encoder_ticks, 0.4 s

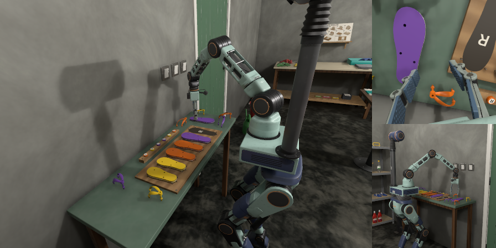R joints 20 46 -14 84 13 53 113, 523 -278 64, -2 1 -100, -49 87 2, 71. Torso joints 346. Base. Camera -40 858 612, 44 -78 -44, -88 -47 -6
2280,2570,1891,3005,2193,2648,3332,71,346,0,0,2048

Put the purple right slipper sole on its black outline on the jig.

2318,2686,1845,2838,2248,2701,3555,71,345,0,0,2048
